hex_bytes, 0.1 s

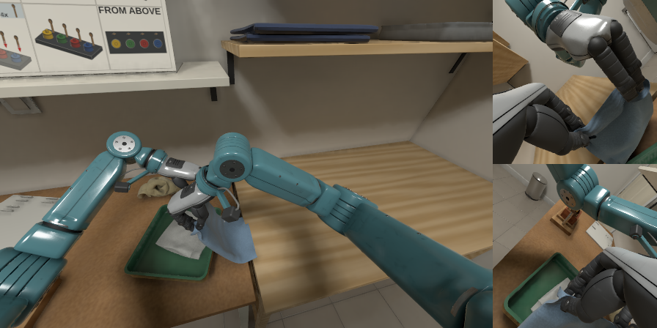R -128 365 222, 0 100 0, -100 0 1, 0, tips 15 35 124, 20 48 125, 4 47 125. L -126 364 322, 35 94 0, -94 35 1, 0, tips 15 -36 125, 21 -49 125, 7 -46 125. Base. Head -12 38. Camera 553, 0 62 79, 100 0 0

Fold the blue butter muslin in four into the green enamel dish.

80481F7DC800800826FFF8008008008008008008008008007FC80E7E180B80480DFFF800800800800800800800800800800800800800800
